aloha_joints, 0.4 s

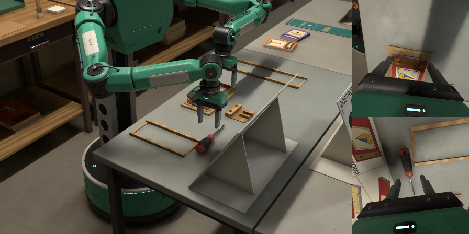R joints 73 35 -66 80 -105 100 120, 691 -241 84, -1 2 -100, -98 -18 0, 54. L joints 77 33 -86 115 78 -92 -1, 491 89 41, 1 0 -100, 99 14 1, 100. Torso joints 579. Base. Camera 1470 -1241 897, -58 62 -53, 73 68 0
[1.349, 0.577, -1.502, 2.003, 1.364, -1.602, -0.015, 0.90, 1.280, 0.612, -1.154, 1.389, -1.838, 1.753, 2.090, 0.49, 0.579, 0.000, 0.000, 0.000]

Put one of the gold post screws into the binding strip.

[1.379, 0.561, -1.467, 1.984, 1.407, -1.640, 0.072, 0.90, 1.280, 0.612, -1.154, 1.389, -1.837, 1.753, 2.090, 0.49, 0.579, 0.000, 0.000, 0.000]
